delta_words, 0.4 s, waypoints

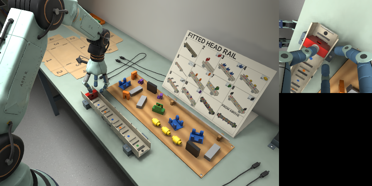R -218 684 791, -17 98 -13, 76 21 61, 40, tips 0 -28 146, 24 14 147, -25 14 147. Base. Camera 752, -1 67 74, 100 2 0

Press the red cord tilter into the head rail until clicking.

R right 6 up 10 away 4 tipaway 1 tipright 2 open 22t500484504i508504500m492504500 B500500500
